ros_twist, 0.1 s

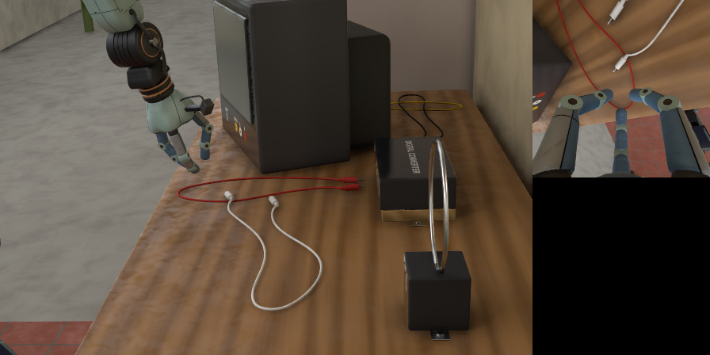R 370 245 84, 28 24 -93, -76 -53 -37, 28, tips 0 -22 147, 19 11 147, -19 11 147. Base. Camera 649 -1134 569, -10 93 -35, 99 8 -6

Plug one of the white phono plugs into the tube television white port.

twist: {linear: {x: -0.006, y: -0.001, z: 0.000}, angular: {x: -0.42, y: 0.19, z: -0.57}}
gripper: {position: 0.028}
thumb: {thumb_x: 0.000, thumb_y: 0.000, thumb_z: 0.000}
index: {index_x: 0.000, index_y: 0.000, index_z: 0.000}
middle: {middle_x: 0.000, middle_y: 0.000, middle_z: 0.000}
cmd_vel: {linear: {x: 0.000, y: 0.000}, angular: {z: 0.00}}
